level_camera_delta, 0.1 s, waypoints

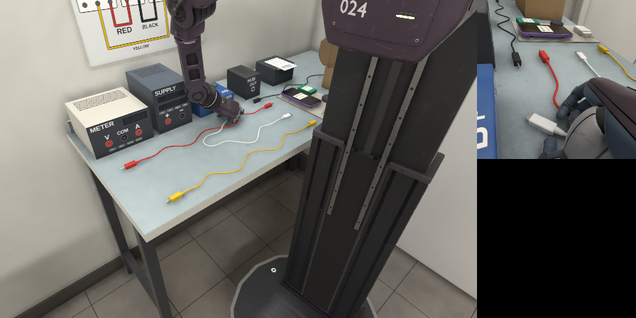R -19 542 918, 0 88 48, 100 0 -1, 15, tips 14 20 90, 15 57 91, 6 37 62, -8 34 56, -18 33 50. Base. Camera 1322, 1 62 78, 100 -2 0

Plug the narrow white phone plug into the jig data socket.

R500505504500501500496t500502500i500495500m500499500r500500500l501500500 B500500500
